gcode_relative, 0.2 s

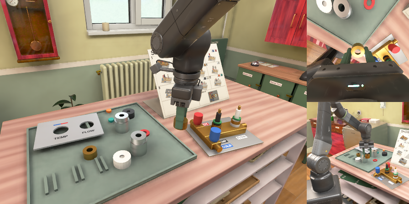R 425 175 130, 0 1 -100, 95 -31 0, 39. Base. Camera -36 252 418, 89 1 -45, 3 -100 3

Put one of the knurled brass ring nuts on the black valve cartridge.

G91 G1 X25.6 Y-36.6 Z11.8 A-0.1 B0.1 C8.2 S27.1
